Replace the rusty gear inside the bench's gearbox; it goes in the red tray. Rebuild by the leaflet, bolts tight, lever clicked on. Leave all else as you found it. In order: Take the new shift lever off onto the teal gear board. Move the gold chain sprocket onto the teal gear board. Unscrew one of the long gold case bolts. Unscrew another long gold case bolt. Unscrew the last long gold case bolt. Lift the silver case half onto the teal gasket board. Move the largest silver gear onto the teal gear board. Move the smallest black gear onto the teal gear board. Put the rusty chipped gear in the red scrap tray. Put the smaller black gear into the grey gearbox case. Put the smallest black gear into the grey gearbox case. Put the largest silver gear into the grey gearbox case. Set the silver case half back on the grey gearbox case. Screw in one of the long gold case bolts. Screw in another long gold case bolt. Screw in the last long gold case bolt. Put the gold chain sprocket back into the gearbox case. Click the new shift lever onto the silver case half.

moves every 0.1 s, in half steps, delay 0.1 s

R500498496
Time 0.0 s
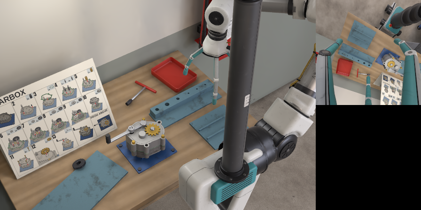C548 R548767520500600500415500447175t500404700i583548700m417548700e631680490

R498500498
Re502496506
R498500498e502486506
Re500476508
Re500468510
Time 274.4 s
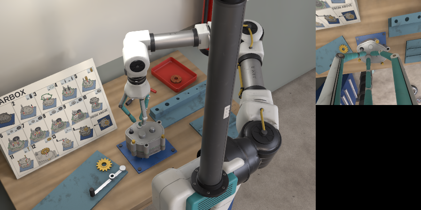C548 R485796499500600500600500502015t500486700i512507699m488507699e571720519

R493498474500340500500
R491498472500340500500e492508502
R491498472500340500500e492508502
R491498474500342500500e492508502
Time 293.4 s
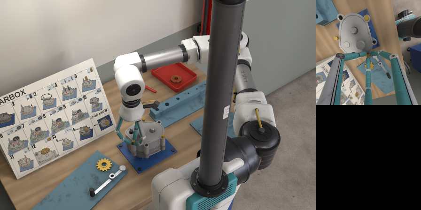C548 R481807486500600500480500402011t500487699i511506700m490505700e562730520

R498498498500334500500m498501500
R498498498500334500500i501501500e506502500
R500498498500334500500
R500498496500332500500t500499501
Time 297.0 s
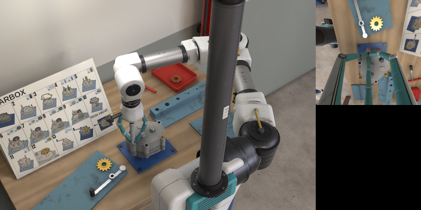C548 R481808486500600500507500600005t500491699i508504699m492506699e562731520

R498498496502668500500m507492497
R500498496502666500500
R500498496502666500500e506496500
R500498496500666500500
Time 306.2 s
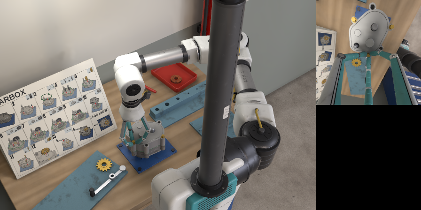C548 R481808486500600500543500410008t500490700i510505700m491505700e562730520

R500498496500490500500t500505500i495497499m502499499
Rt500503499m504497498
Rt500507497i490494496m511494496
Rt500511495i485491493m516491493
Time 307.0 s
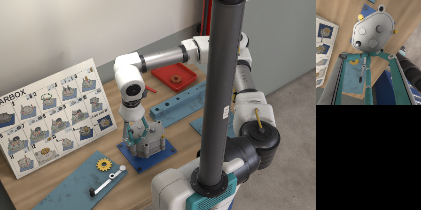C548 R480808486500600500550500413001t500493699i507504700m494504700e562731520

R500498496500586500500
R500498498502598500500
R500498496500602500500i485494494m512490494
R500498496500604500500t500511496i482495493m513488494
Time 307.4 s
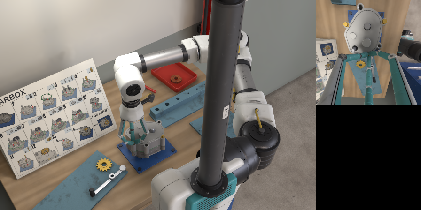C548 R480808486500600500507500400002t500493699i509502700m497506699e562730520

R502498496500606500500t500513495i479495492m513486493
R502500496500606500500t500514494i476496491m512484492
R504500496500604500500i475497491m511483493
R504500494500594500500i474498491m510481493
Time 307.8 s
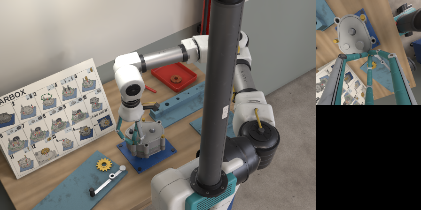C548 R480807486500600500452500412002t500494698i510500700m499506699e562730520

R502500494500578500500t500512496i478493491m514487492
R500504496500554498500
Re500498500
hold
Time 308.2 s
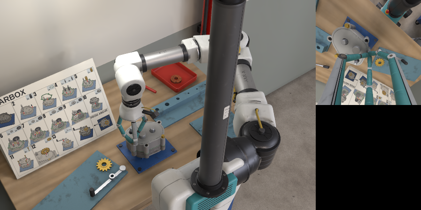C548 R480807486500600501422500438000t500495698i508499699m499506699e562730520

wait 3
R500504496i481495492m514486492
R500502496t500507498i486498495m508489495
Rt500498500i497504498m497496498
R500500496t500492501i504508500m490500500
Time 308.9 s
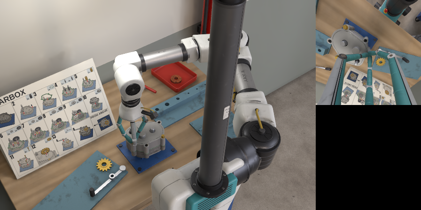C548 R480806486500600500419500441001t500495698i508499699m499507699e561729520

R500482496t500490502i505508501m488501501
R498462496500496500500t500492502i503505501m490501502
R490442494500482502500t500493501i506504501m492503501
R478438491500462500500t500490500i509505500m491505500
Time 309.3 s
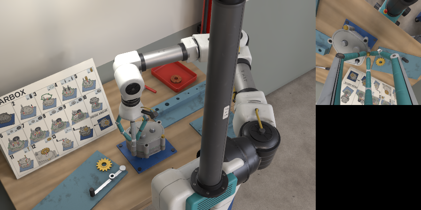C548 R480805486500600500420500440015t500485700i512507699m488507699e561728520

R458454487500426500500t500486500i513507500m488508500
R438474482500394500500t500484500i515508500m487509500
R425500478500370500500t500487500i512507500m488507500
R419522476500358500500
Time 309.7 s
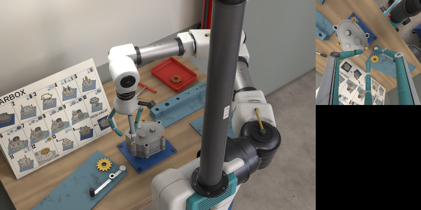C548 R475797484500600500442500418045t500470700i525514699m475514700e556725519

R417546476500352500500m497502500e418528486
R417568476500352500500
R423584478502362500500
R430594480502376502500
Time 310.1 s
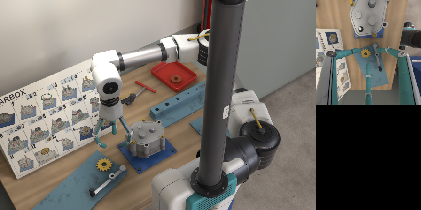C548 R463803481501600499516499401061t500463700i532519699m468519700e543729517

R450588483500408502500
R468572489500440502500
R484546494
R494524496502486502500
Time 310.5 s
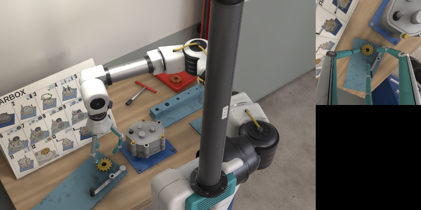C548 R454817479501600500566499425061t500463700i532519699m468519700e534736515

hold
hold
hold
hold
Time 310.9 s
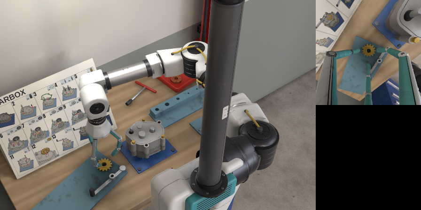C548 R453820479500600500570500429061t500463700i532519699m468519700e533738514

hold
hold
R500498496
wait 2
R502520496
R502542496
R502558496
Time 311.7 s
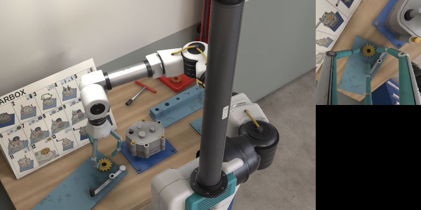C548 R453821478500600500570500429061t500463700i532519699m468519700e533738514

R502560496
R500552498500500500500
R500540496
R500524498
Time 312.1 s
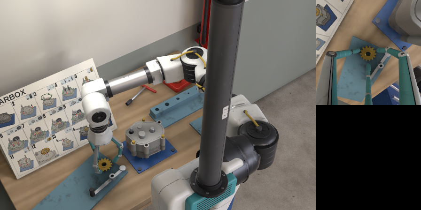C548 R453830478500600500570500429061t500463700i532519699m468519700e533743514

hold
R500504498
Rt500503500i498499500m503498500
Rt500505500i496498500m504497500
Rt500506500
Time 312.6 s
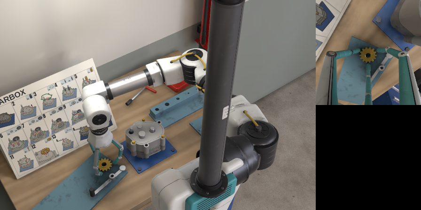C548 R453832478500600500570500429061t500463700i532518699m468519700e533745514

Rt500506500i496497500m505497500
Rt500500499i496497500m505497500
Rt500499500i500499500
Rt500505499i496498499m504498499
Rt500509498i493496498m507497498
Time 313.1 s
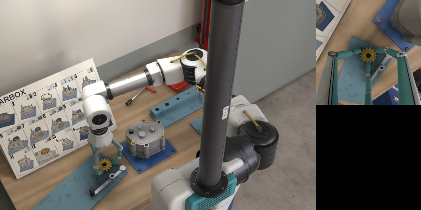C548 R453832478500600500570500429051t500468700i528516699m472516700e533745514

Rt500508498i492496498m508496498
Rt500506499i493495498
Ri493495499m507496499
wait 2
R500478496
R500450498
R508408502
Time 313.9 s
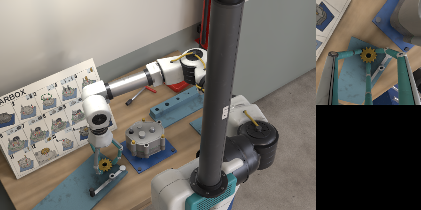C548 R453832478500600500570500429051t500469699i528517700m473516700e533745514

R520374509
R544354519
R569352530e579420524
R599370545e613432527
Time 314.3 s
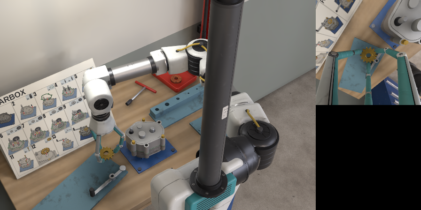C548 R457813480500600500570501429050t500469699i528517700m473516700e537736516

R625396557e639446524
R644430566
R654458570i492496498m508495498
R648488566
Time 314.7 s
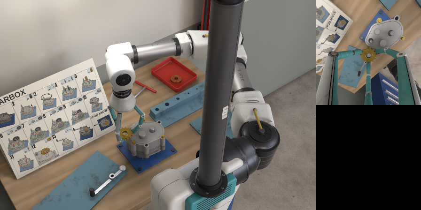C548 R476798490499600500570501429050t500469699i528517700m473516700e557727520

R631510557
R591526540
R553532521m507496498
R522526509
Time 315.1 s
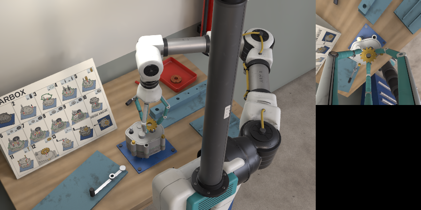C548 R496799499499600500570501429050t500469699i528517700m473516700e581728519

hold
hold
hold
hold
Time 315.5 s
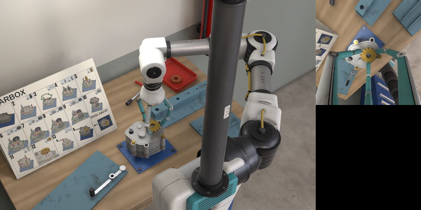C548 R497802500500600500570500429050t500469699i528517700m473516699e583730519

R500504496
R498512496
R498518496
R498520498
R500520498
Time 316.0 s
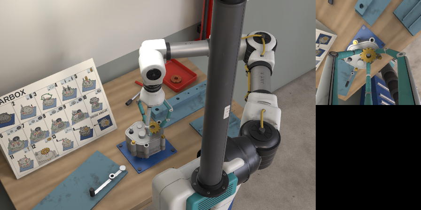C548 R497804499500600500570500429050t500469699i528517700m473516699e583731519

R500518498
R500512498
Rm508497498
hold
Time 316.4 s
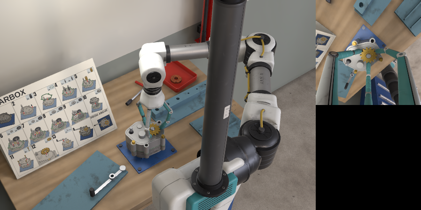C548 R497807500500600500570500429050t500469699i528517699m473516699e583732519

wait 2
R500498496t500503499i496498499m504498499
Rt500499500i500500501m500499500
Ri501500500m499500500
Rt500499500i501501500m499501500
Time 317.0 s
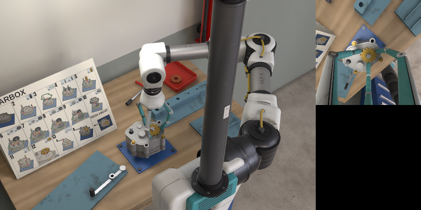C548 R497808500500600500570500429052t500468699i528517700m472516699e584732519

Rt500496500i503502500m497502500
Rt500496500i504502500m496503500
Rt500496500i503501500m497502500
hold
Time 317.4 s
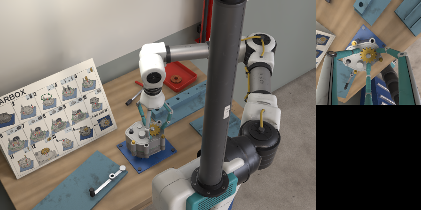C548 R497808500500600500570500429059t500464699i531519700m469518699e584732519

R498488498
R498468498e504482498
R492448492500502500500e498474500
R483436480500506500500e484468502
R459442459500514500500t500505500i495497500m504497500e456474507
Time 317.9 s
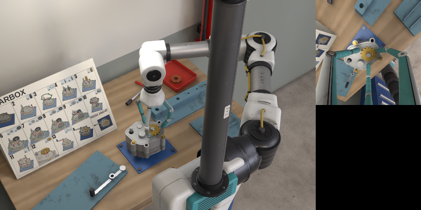C548 R497804500500600500570500429061t500463699i532519700m468519699e583730519

R430458430500522500500t500511500i490494500m509494500e412474508
R404478406500530500500t500512500i489493499m510494500
R391498389500536500500t500501500i498498499m501499500
R387522383500538500500t500505499i493496498m507496499
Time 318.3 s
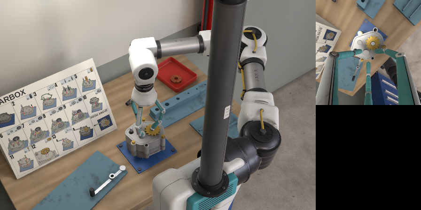C548 R489797491500600500563500422042t500473699i524514700m476514699e572726520

R389546385500538500500t500502500i498499500m502499500
R397568395500534500500t500504500m504498500
R412590410500530500500i500500501m501499500
R434596430500522502500t500505498i493496498m507496498
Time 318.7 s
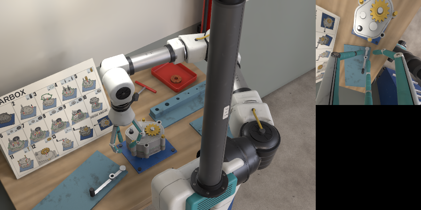C548 R471802474501600500546500411034t500476699i520511699m480512699e547728518

R459586453500514502500t500501500i499500500m501500500
R479562473t500504499i495497499m505497499
R490536488500504502500t500499502i503502502m497502502
Rt500499501
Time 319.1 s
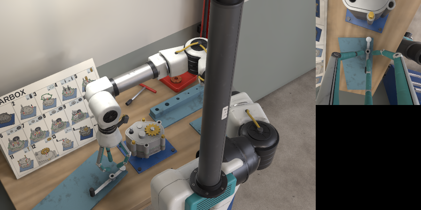C548 R463816465501600500537500407027t500478699i517510698m483510698e535735515

hold
hold
hold
R498520496500506500500
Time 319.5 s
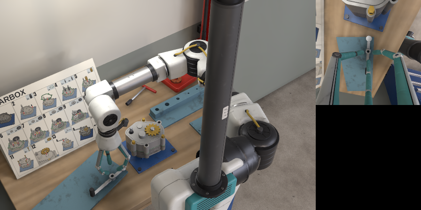C548 R462818465500600500536500407031t500477700i519511700m481511700e535737515

R496540494500512500500
R496556494500512500500
R496560496500510500500
R498552496e500526498
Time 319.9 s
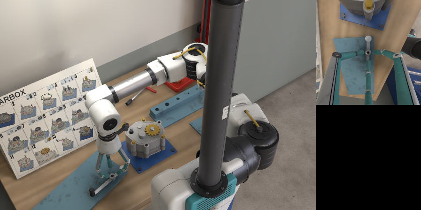C548 R462824465500600500532500405031t500477700i519511700m481511700e534740515

R498540498e500516498
R500524498
hold
hold
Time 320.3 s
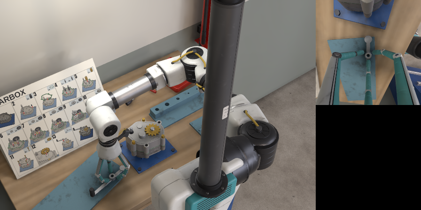C548 R462831465500600500530500405031t500477700i519511700m481511700e534743514

R500500498t500503500i497498500m503498500
Rt500505500i495497500m505497500
Rt500505500
Rt500505500i495497500m505497500
Rt500505500i495497500m505497500
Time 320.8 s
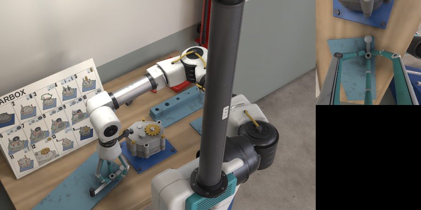C548 R462831464500600500530500405023t500482700i515509700m484509700e534743514

Rt500501500i499499500
Rm506496499
Rt500504499i495497498m504498499
Rt500509497i489493496m508495497
Rt500513496i484491494m513492495
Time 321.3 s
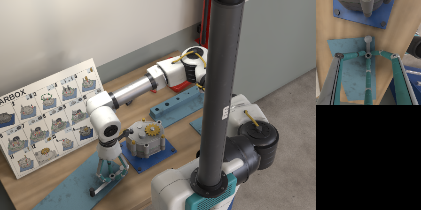C548 R462831465500600500530500405018t500484700i513508700m487508700e534743514

Rt500513495i483490493m515491494
hold
Rt500512496
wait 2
R500478498t500518494i477487490m521487491
R500454498t500521492i473484487m525485488
R498424498t500521492m526484488
R498406496i473483487m526484487
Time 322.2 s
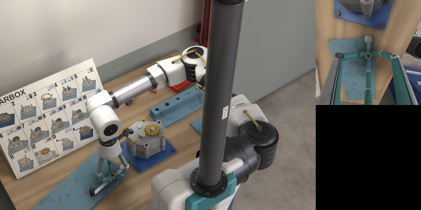C548 R462829465500600500530500405016t500486699i512508700m488508700e534742514

R498396496
R498394496
R500392496
R500394498
